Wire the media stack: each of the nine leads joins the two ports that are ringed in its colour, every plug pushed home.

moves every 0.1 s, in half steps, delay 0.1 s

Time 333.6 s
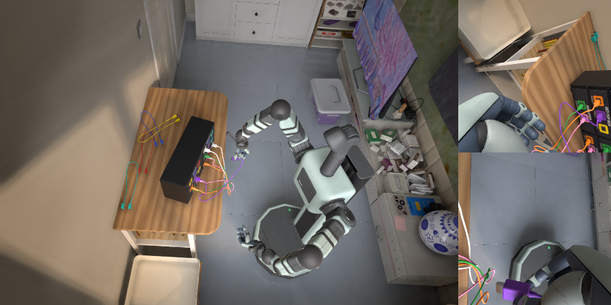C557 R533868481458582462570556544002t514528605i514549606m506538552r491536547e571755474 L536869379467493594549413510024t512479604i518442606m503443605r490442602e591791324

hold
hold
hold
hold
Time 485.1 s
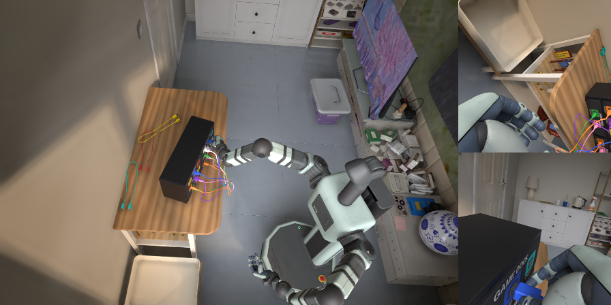C557 R494868508442574535534483592002t509532603i513554605m506538552r492536547e554791448 L549869344468493594549413510024t512479604i518442606m503443605r490442602e604791290

R504500500t505517493i504477490
R509500499t504515494i504478491
R511500500t503514495i503479492
R509498499i500480492
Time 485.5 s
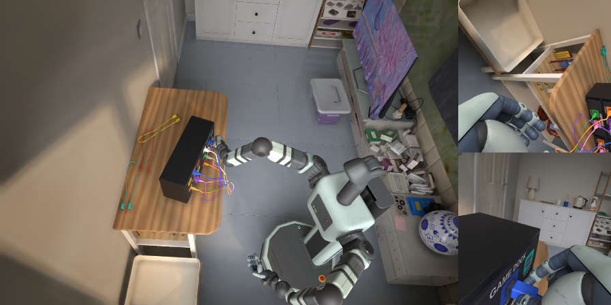C557 R495869508442574534534483593002t513531603i517554606m506538552r492536547e555790448 L549869345468493594548413510024t512479604i518442606m503443605r490442602e604790290

Rt500513495i500481493
Rt501512496i503485495
Rt501514495i503483494
Rt500510497i502487496
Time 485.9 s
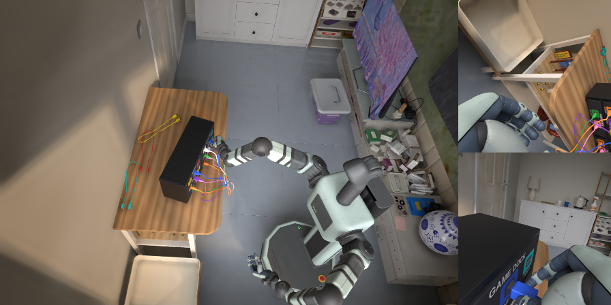C557 R495868508441573534533483593003t513530604i513553606m506538552r492536547e555790449 L549869345468493594548413510024t512479604i518442606m503443605r490442602e604790290

Rt500504499i500496499
Rt500500499i499500500
Rt500500499i500501500
Rt500499500i500501500
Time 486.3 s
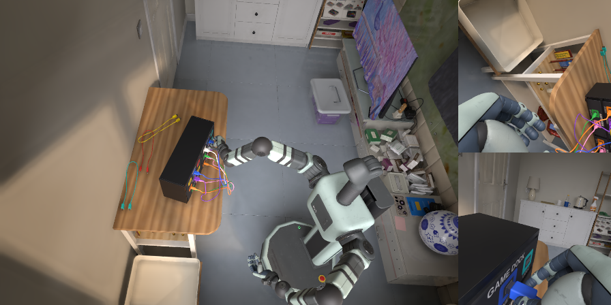C557 R495868508441573534533483593006t513528604i513554606m506538552r492536547e555789449 L549869345468493594549413510024t512479604i518442606m503443605r490442602e604790290

Ri500501500
Rt500498500i500503499
Rt500494500i500504499m500499503r500499502
Rt500493500i500503500m500499505r500498505
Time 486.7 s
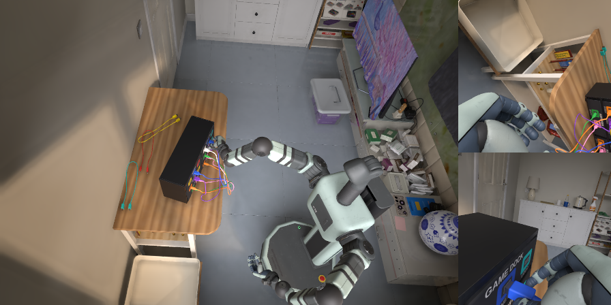C557 R496868508442574534534483593008t513526604i513556605m506538552r492536547e555790449 L549869345468493594549413510024t512479604i518442606m503443605r490442602e604790290

Rt500495500r500498507
Rm499500505
Rm499500505r500500504
Rt500500501m500500502
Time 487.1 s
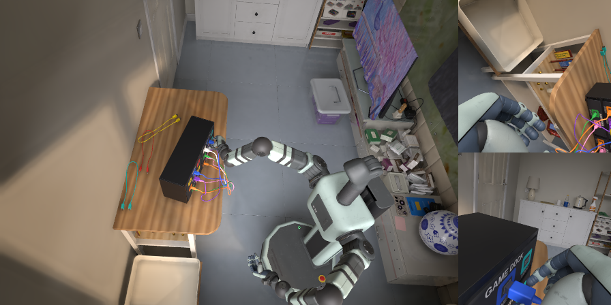C557 R496869508442574534534483593014t513521604i513558606m505537558r492534553e555790449 L549869345468493594549413510024t512479604i518442606m503443605r490442602e604790290

R510500497m500500502
R519502497m500500502r500500501
R522502494m500500502
R521502496
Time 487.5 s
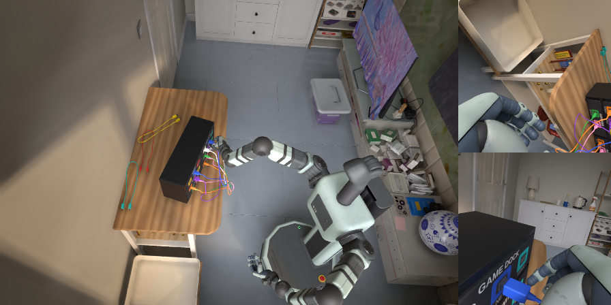C557 R498869508442574534534483593015t513521605i513558606m505537561r492534555e555789449 L549869345468493594548413510024t512479604i518442606m503443605r490442602e604790290

R514500497m500500501
hold
hold
hold
hold
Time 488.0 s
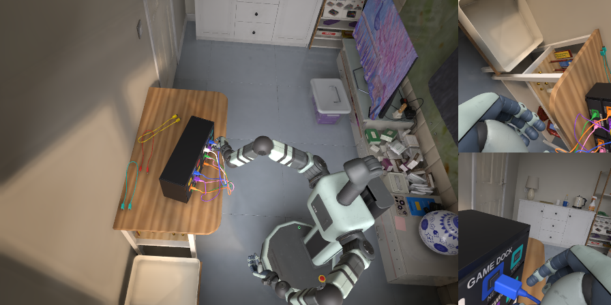C557 R500869507442574534534483593014t513521605i513558606m505537562r492534555e556788449 L549869345468493594549413510024t512479604i518442606m503443605r490442602e604790290

R502500501501498498500t500503500i500497500
R500500500503496499500t500506500i500494500
R500500500503496499500i500494500
R500498500503496499500t500506500i500493500
Rt500506500i501493500
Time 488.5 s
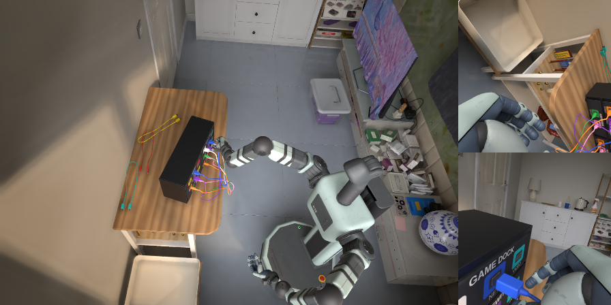C557 R499870507442574534531482593008t513525605i513554606m505537562r492534555e555788449 L549869345468493594549413510024t512479604i518442606m503443605r490442602e604790290

Rt500506500i501493500
Rt500502499i501497499
Rt501505498i501494498m500500499r500500499
Rt501506497i501493497m500500497r500500497
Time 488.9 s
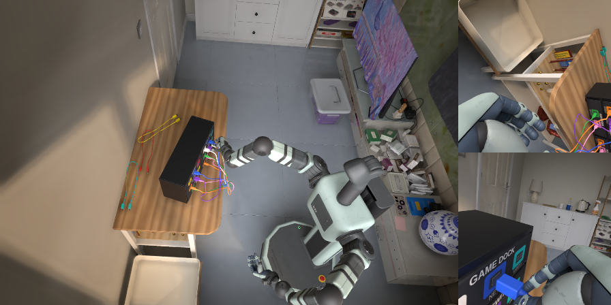C557 R499870507442574534530481593001t512529605i514549606m505537562r492534555e555788448 L549869345468493594549413510024t512479604i518442606m503443605r490442602e604790290

hold
Rt501506498i501493497m500500497
Rt500507499i501493498m500500497r500500498
Rt500506498r500500498
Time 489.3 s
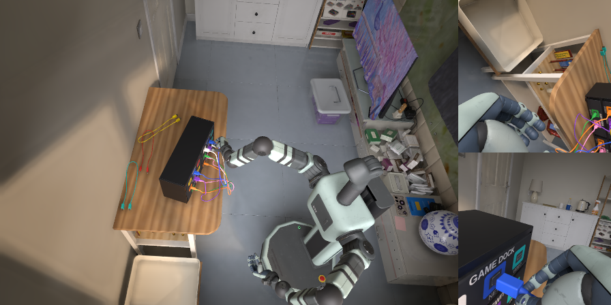C557 R500870507442574534531481593000t513531604i514546605m505537560r492534553e555788448 L549869345468493594549413510024t512479604i518442606m503443605r490442602e604790290

Rt500507498i501493498m500500497r500500498
Rt501509497i502490497r500500498
R497500503503500499500t501511496i502489495m500500498r500500498
R494500504505498498500t501512496i502488495m500500498r500500498
R490498503504498500500t501513495i502487494m500500498r500501498
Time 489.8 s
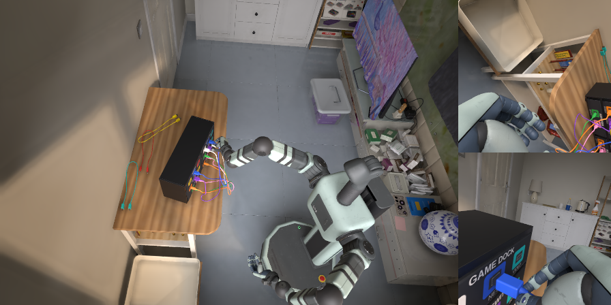C557 R500870508442574535531480593000t513532604i514545605m505537556r492534550e555789448 L549869345468493594549413510024t512479604i518442606m503443605r490442602e604790290

R487498501i502488495m500500498
R485498500m500501498
R481498499r500501499
R478498500
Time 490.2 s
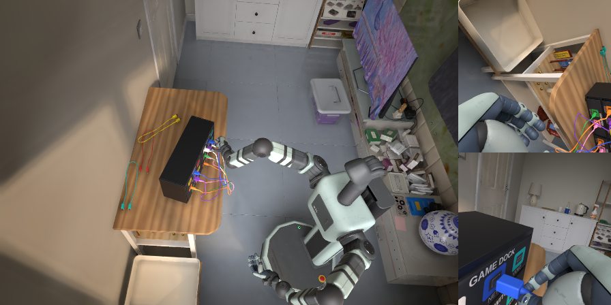C557 R499870508443574536531478593000t511533603i514544604m505537554r492535548e555790448 L549869344468493594549413510024t512479604i518442606m503443605r490442602e604790290

R477498499
R474498500
R471500501
R473500502501496503500
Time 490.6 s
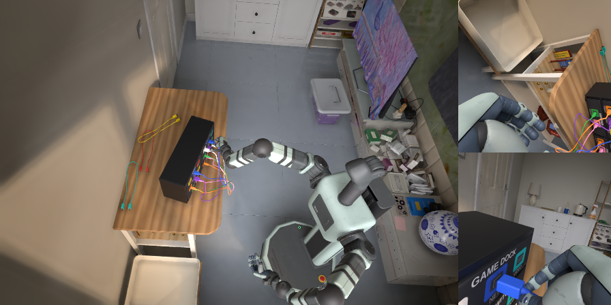C557 R498870508443574536531478593000t511534603i514544605m505538553r492536547e554792447 L549869344468493594549413510024t512479604i518442606m503443605r490442602e604791290

hold
R478494500
R477492497
R478492495
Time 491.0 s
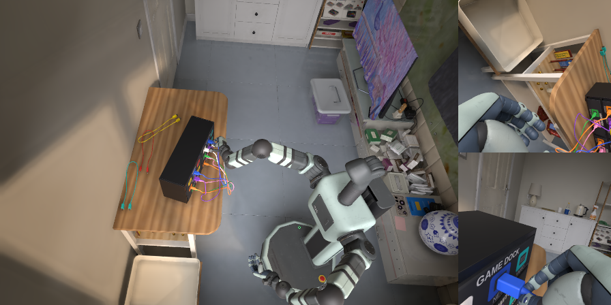C557 R498870508444574537531477592000t511534603i514544605m505538553r492536547e554792447 L549869344468493594549413510024t512479604i518442606m503443605r490442602e604791290

R478490495
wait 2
R479494498
hold
R478494500
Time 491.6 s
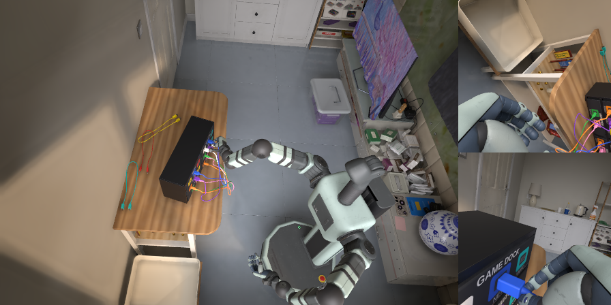C557 R498870508444574537531477592000t511534603i514545605m505538553r492536547e554792447 L549869345468493594549413510024t512479604i518442606m503443605r490442602e604791290

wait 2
R486496498
R494496500
R498496499
R503496499
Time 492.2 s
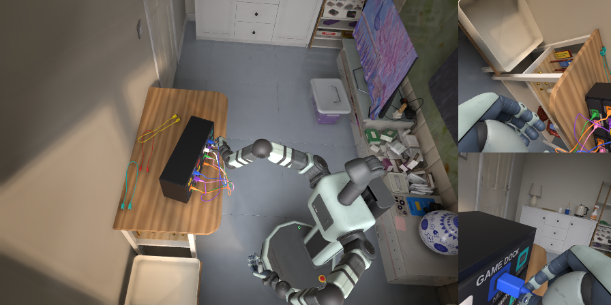C557 R498870508443574536530477593000t511534603i514545605m505538553r492536547e554791447 L549869345468493594549413510024t512479604i518442606m503443605r490442602e604791290

R505494498
R507494499
hold
hold
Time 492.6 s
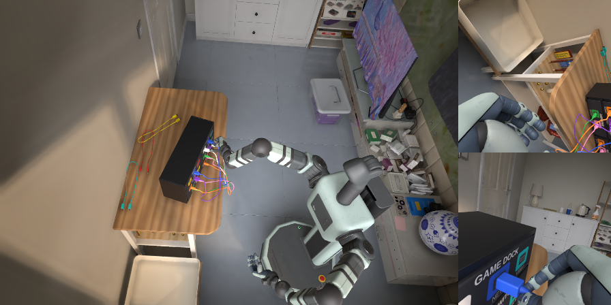C557 R498870508442573536529478593000t512534603i514544605m505538553r492536547e554790448 L548869345468493594548413510024t512479604i518442606m503443605r490442602e604790290

hold
R505496498
Lt500501500i500499500
Lt500508502i499491502m500506497r500504498
Lt500519502i497480501m501518481r501517487
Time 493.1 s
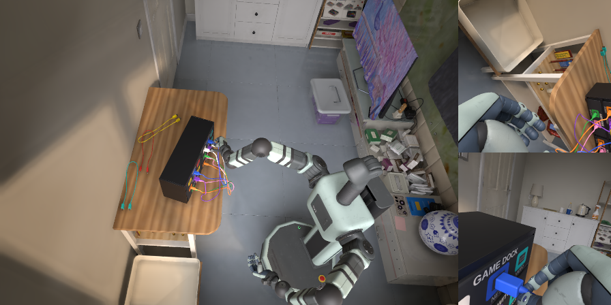C557 R498870508442573536529478593000t512534603i514543604m505538553r492536547e554790448 L549869345468493594548413510024t512479604i518442606m503443605r490442602e604790290

Lt501524501i496474499m501520467r502523472
Lt500524498i496478497m502512465r502520461
Lt500516497i497487497m502503477r501508466
Lm500500489
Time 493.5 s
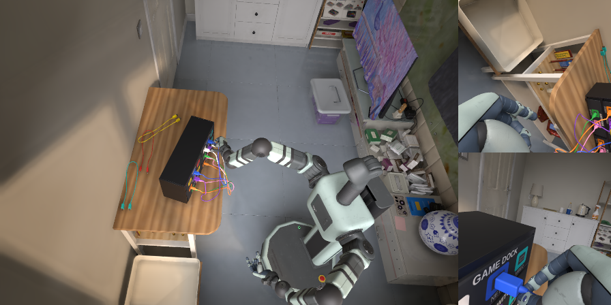C557 R498870508442573536529478593000t512534603i514543604m505538553r492536547e555790448 L549869345468493594548413510049t513502606i514417606m505463575r491465576e604790290

Lm500501495
hold
Rt501508497i501492496m500500501 L504492495499500502500t500497501i500504501
Rt501498500i500503500m500499504r500499503 L510480487495502507500t500493501i500507501
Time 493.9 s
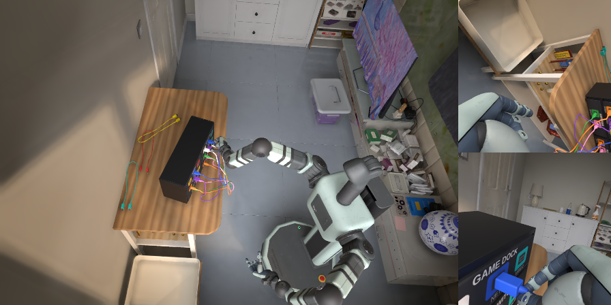C557 R498870508442573536530478593000t512534603i514543604m505538553r492536547e555790448 L549869345468493594548413510060t512510603i512411604m505463563r491466556e604790290

R505492498t501486501i499515501m500499507r500498507 L515464474491506511500t500490501i500510501
R506492496t500483501i498519501m500499507r500499506 L521444459488510519500t500489500i500510500
R511488494t500483501i499518501m500500503r500499505 L530428441483514526500t500489500i500511500
R518482492t499491500i499509500m500500502r500500503 L537420429478518528500t500490500i500511500
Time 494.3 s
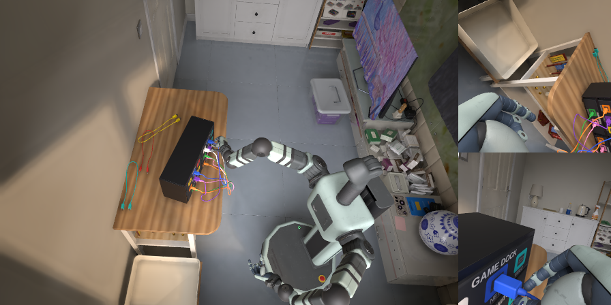C557 R499869508442573536530478593009t513524604i513554605m505537559r492534553e555789448 L551862339472496596556418513045t513500605i512422605m505463563r491466556e610784288

R529470488t500497500i500503500m500500502 L543420420474522528500t500489500i500511500
R540460482 L550428414470524527500t500489500i500511500
R549450479 L555444412467528523500t500490500
R557444482497502501500 L556462415464532520500t500492500i500505500
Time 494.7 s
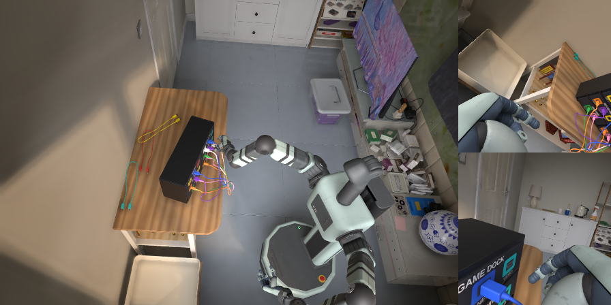C557 R504864505442573536529478593022t512516604i513563605m505537562r492534555e558782447 L560846322486511598574435517026t513488605i513435605m505463563r491466556e626771287

R565444488494504504500 L556476421461534517500t500502500i500502500
R571446496491504505500 L554490429460534514500t501495499i501510499m500500499r500500499
R569452504491504507500 L551498439462532515500t500499500i500501500m500500499
R565460509490506509500 L547502448467528513500t500495499i500503499
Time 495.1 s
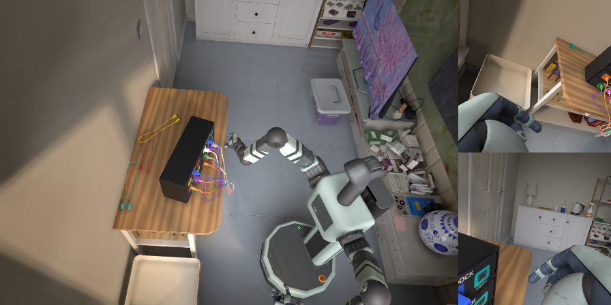C557 R518852502441573534532482593021t513516604i513563605m505537562r492534555e569768448 L573841305507538592585450514018t513483605i513441605m505463562r491466556e634766289

R555468509491506507500 L537502461474522511500t501486497i501512497m500500498r500500498
R538478507491504505500 L523502475482516508500t500499500i500499500m500500501r500500501
R521490506 L512502487490510503500m500500501r500500501
L506502496496504500500i499492502
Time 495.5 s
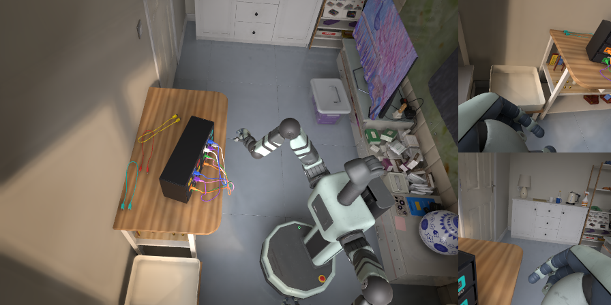C557 R529845503438572531535490593021t513516604i513563605m505537562r492534555e581759453 L581842295518556581591460508004t513473603i514450604m505463561r491466554e634764291

hold
hold
hold
R504498501 B501499499
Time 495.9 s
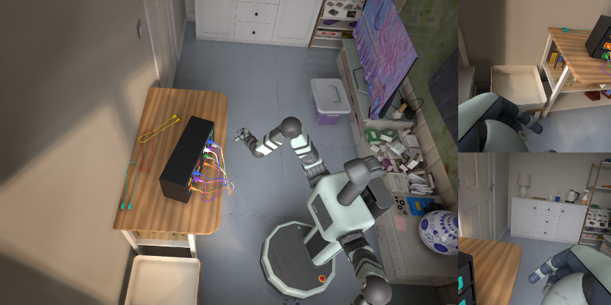C557 R530844504438572531536491593021t513516604i513563605m505537562r492534555e582758454 L581842294519558579591460507014t513479604i513442606m505463562r491466556e634763292

B504496496
B507492491
B511487486
B515483481
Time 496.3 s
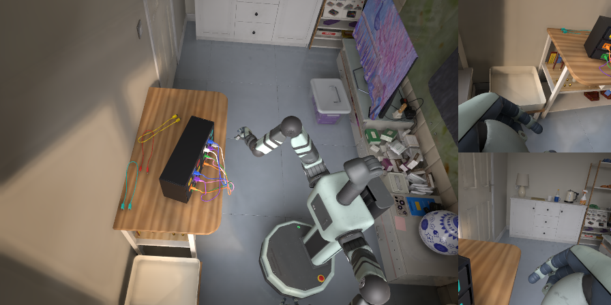C557 R530844507438572532537491592021t513516604i513563605m505537562r492534555e580758458 L577842297520558579592460505014t513479604i513442606m505463562r491466556e628764295

B519478477
B523474472
B526470468
B529467464
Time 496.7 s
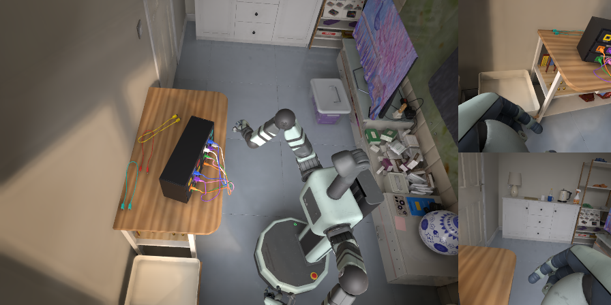C557 R528844521441572536543491590021t513516604i513563605m505537562r492534555e575758467 L561842308525558578592460500014t513479604i513442606m505463562r491466556e613764302

B531463460
B534460457
B536457454
B539454451
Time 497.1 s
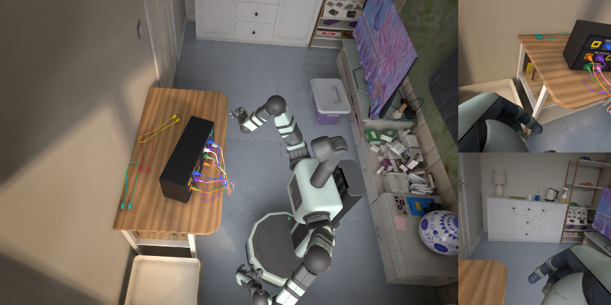C557 R526844551446572544555491583021t513516604i513563605m505537562r492534555e565758494 L531842335536558573591460487014t513479604i513442606m505463562r491466556e578763325

B541451447
B542448445
B543447444
B545445442
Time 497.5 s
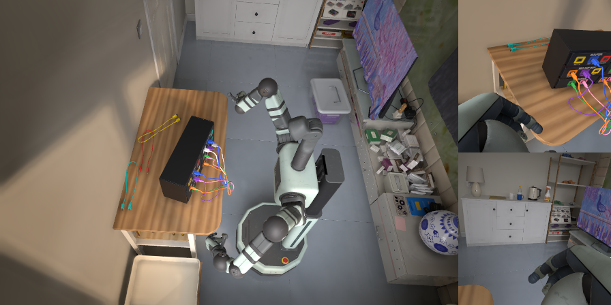C557 R529844581453572551566491574021t513516604i513563605m505537562r492534555e561758516 L503843367546558568588460474014t513479604i513442606m505463562r491466556e552763346

B546445441
B546443440
B546443440
R504500501 B546444440
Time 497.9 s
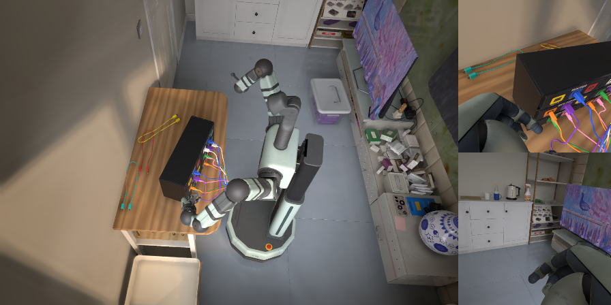C557 R540844619463572559579491561021t513516604i513563605m505537562r492534555e559758550 L475842413557558558582460459014t513479604i513442606m505463562r491466556e520763384

B547443439
B545445441
B544446443
B543448444
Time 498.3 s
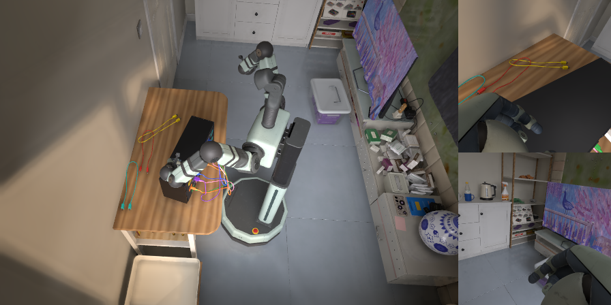C557 R557844655474572564588491546021t513516604i513563605m505537562r492534555e563758583 L456842464567558547573460445014t513479604i513442606m505463562r491466556e494763428

B542449446
L503498499 B541451448
B539454451
B536457453
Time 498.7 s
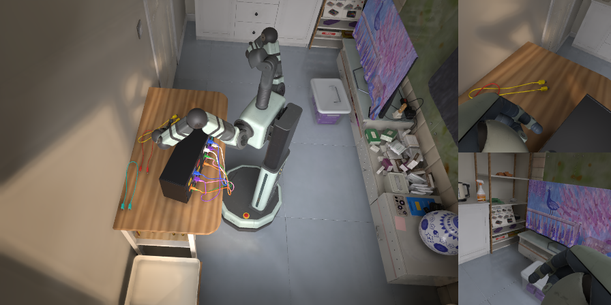C557 R578844684485572568595491531021t513516604i513563605m505537562r492534555e572758612 L447842513574558535563460433014t513479604i513442606m505463562r491466556e479763470

B533460457
B531464461
B529467464
B525471468
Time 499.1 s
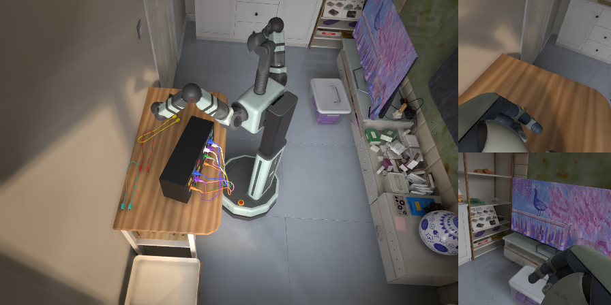C557 R599844705494572569598491518021t513516604i513563605m505537562r492534555e583758634 L446842553578558525554460426014t513479604i513442606m505463562r491466556e471763506

B522475473
B518479477
B514483482
B511487487
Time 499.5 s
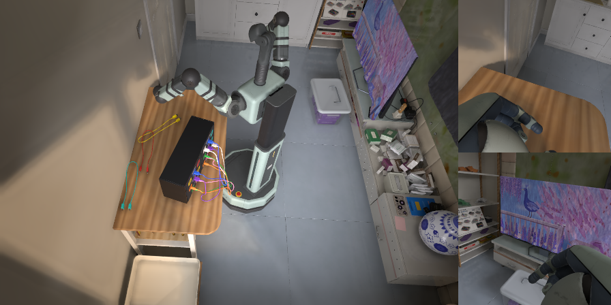C557 R613845717500572569599491509021t513516604i513563605m505537562r492534555e591758648 L448842579579558518547460421014t513479604i513442606m505463562r491466556e469763530

B508492491
hold
hold
hold
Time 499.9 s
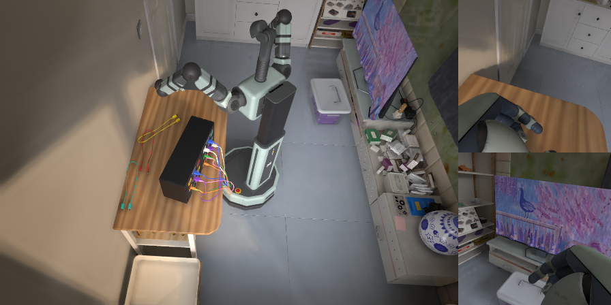C557 R618845721502572569599491506021t513516604i513563605m505537562r492534555e594758652 L449842587580558516545460420014t513479604i513442606m505463562r491466556e469763538

hold
hold
hold
L495510496506498502500
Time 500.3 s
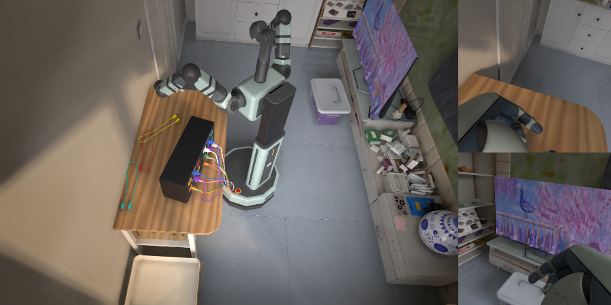C557 R618844720502572570599491506021t513516604i513563605m505537562r492534555e594758652 L449842586580558516545460420014t513479604i513442606m505463562r491466556e468763538

L487522488513496505500
L475542481520494508500
L466562478527490513500
L459582473533486515500
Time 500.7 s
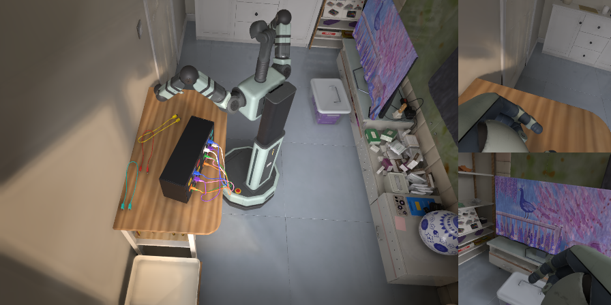C557 R618844721502572569599491506021t513516604i513563605m505537562r492534555e594758652 L446847585577559523548469418014t513479604i513442606m505463562r491466556e465767535

L457594472532484517500
L460602475526484517500
L466608478517482516500
L474610483508480512500
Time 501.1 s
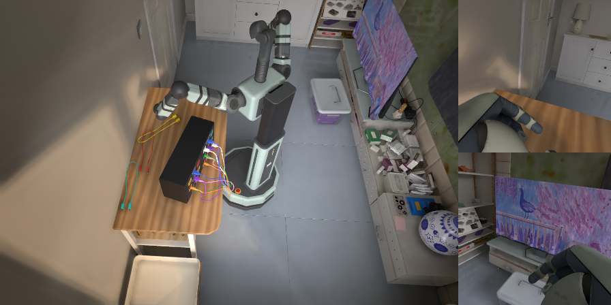C557 R618844720502572569599491506021t513516604i513563605m505537562r492534555e594758652 L435871580565560546561496421014t513479604i513442606m505463562r491466556e451791523

L482606486501480509500
L487598490497482507500
L490580492495486507500
L495558496496490505500
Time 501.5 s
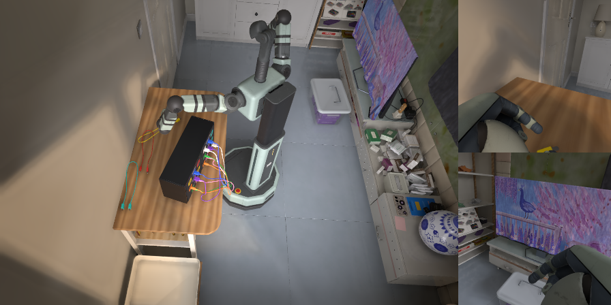C557 R618844720502572569599491506021t513516604i513563605m505537562r492534555e594758652 L430893578554564555571500430014t513479604i513442606m505463562r491466556e447808520

L499538497497492503500
L501516498
hold
hold
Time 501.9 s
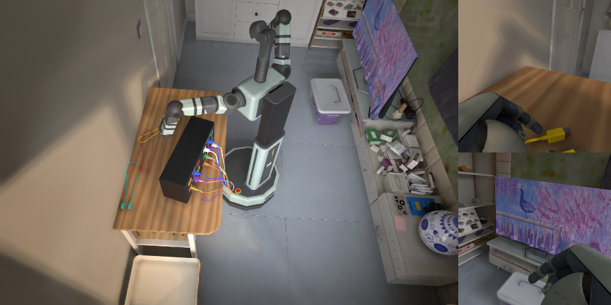C557 R618844720502572569599491506021t513516604i513563605m505537562r492534555e594758652 L429901577550566556574500433014t513479604i513442606m505463562r491466556e447812520

hold
hold
L502498501
L502496501
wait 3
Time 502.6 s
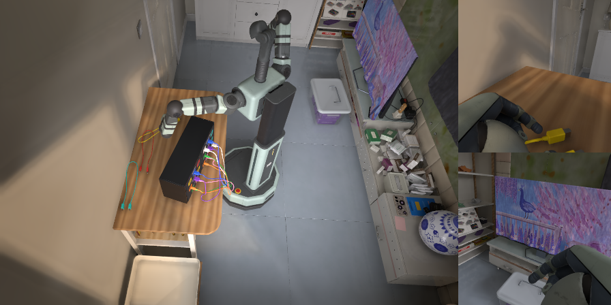C557 R618844720502572569599491506021t513516604i513563605m505537562r492534555e594758652 L429900577551566556574500433014t513479604i513442606m505463562r491466556e447811520

L509506506500502500500
L514516512500504500500
L519526518500508500500
L521534523500510500500
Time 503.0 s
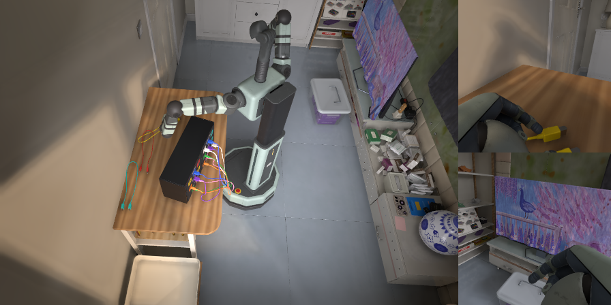C557 R618844720502572569599491506021t513516604i513563605m505537562r492534555e594758652 L431903579552566555573500431014t513479604i513442606m505463562r491466556e446813521

L517538518
L511534509500504500500
L505526504
L502518501
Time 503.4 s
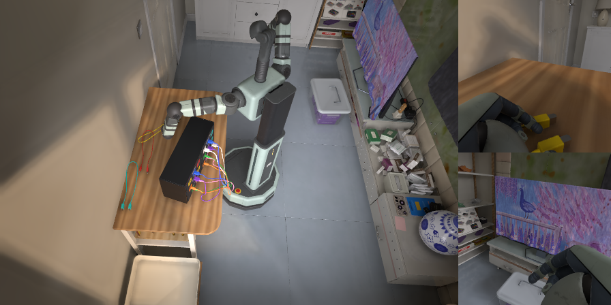C557 R618844721502572569599491506021t513516604i513563605m505537562r492534555e594758652 L434911582555566552569500428014t513479604i513442606m505463562r491466556e445820525

L503512499
L503506499
hold
Lt499500500
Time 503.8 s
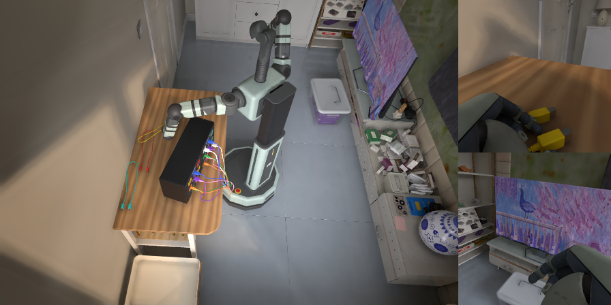C557 R618844720502572570599491506021t513516604i513563605m505537562r492534555e594758652 L434913582555565552569500428014t514479604i513442606m505463562r491466556e445823525

hold
hold
L504500495500498500500t499497500i500504500
L505498493t499495500i500506500
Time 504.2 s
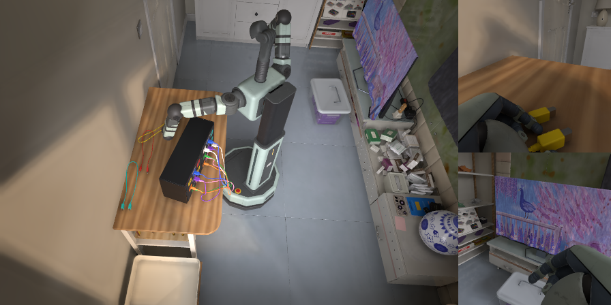C557 R618844720502572569599491506021t513516604i513563605m505537562r492534555e594758652 L434913582555565552569500428014t514479604i513442606m505463562r491466556e445824525

hold
Lt499496500i500506500
Lt499496500i500506500
L501498498t499496500i500506500
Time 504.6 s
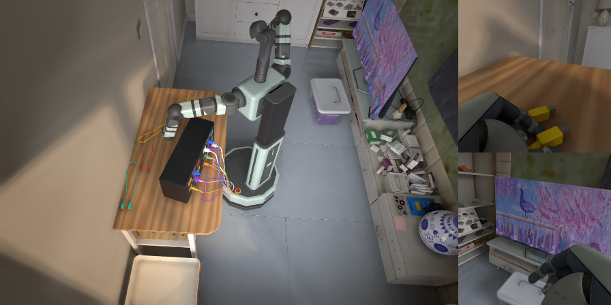C557 R618844720502572569599491506021t513516604i513563605m505537562r492534555e594758652 L434913582554565553570500428006t513475605i513448606m505463562r491466556e445823525

Lt499497500
Lt500493498i502508497r500500499
Lt500488496i502514495m500500497r500500497
L503498499t500490498i502510497
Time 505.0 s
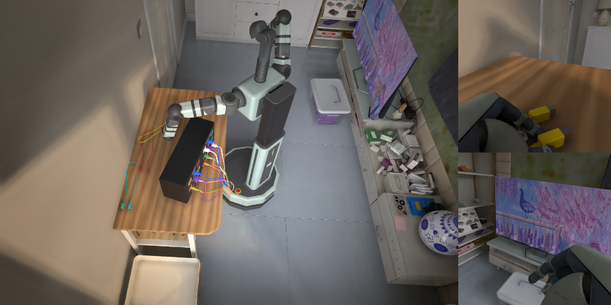C557 R618844721502572569599491506021t513516604i513563605m505537562r492534555e594758652 L434913582554565553570500428004t513474605i513451606m505463562r491466555e445823525

L503496499
L502492501t500491498m500500497r500500498
L502482501i501510497r500500498
L502470501
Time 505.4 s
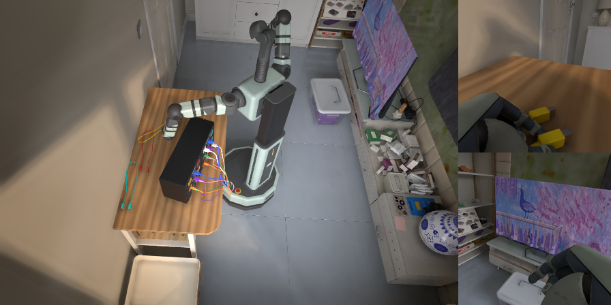C557 R618844720502572569599491506021t513516604i513563605m505537562r492534555e594758652 L434912582554565553570500428003t513473605i514451606m505463559r491466552e445822524

L503460499t501490497i501511497m500500497r500500498
L503456499
L503462499
L502472501r500499498
